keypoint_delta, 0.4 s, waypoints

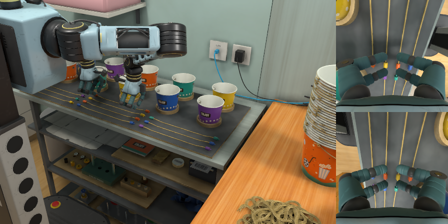R -141 657 1185, -8 100 4, 44 0 90, 14, tips 19 -15 109, 19 15 109, -19 16 109, -19 -16 109. L -325 657 1300, 8 100 -3, -44 0 -90, 15, tips 19 15 109, 19 -16 109, -19 -16 109, -19 16 109. Base. Camera 707, 0 50 87, 100 -1 0

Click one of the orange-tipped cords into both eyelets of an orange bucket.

R525518541496500499505499504t500500499i500500500m500500500r500500500 L525518540493499495502499501t500500500i500500501m500500501r500500500 B500500500
